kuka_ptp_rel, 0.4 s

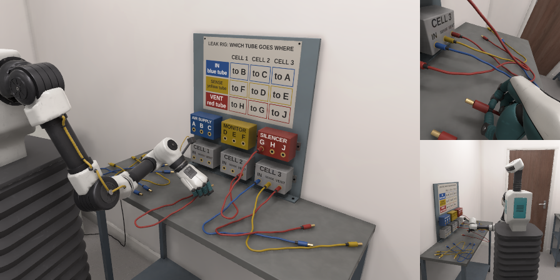R joints 2 20 92 -24 -90 120, 394 -482 32, 36 -16 -92, -38 -92 2, 0, tips 18 35 106, 19 55 108, 6 43 64, -10 41 58, -21 40 53. Torso joints 442. Base. Camera -539 -893 636, 86 36 -36, 39 -92 1

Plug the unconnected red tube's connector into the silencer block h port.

PTP_REL {A1 -9.60, A2 8.58, A3 18.89, A4 3.59, A5 -11.40, A6 3.26}
GRIP(0.1)
SET_thumb({thumb_x 0.5, thumb_y 4.0, thumb_z -1.8})
SET_index({index_x 1.4, index_y -4.2, index_z -1.7})
SET_middle({middle_x 0.0, middle_y 1.7, middle_z -1.3})
SET_ring({ring_x -0.9, ring_y 1.2, ring_z -1.1})
SET_little({little_x -0.6, little_y 1.1, little_z -1.1})
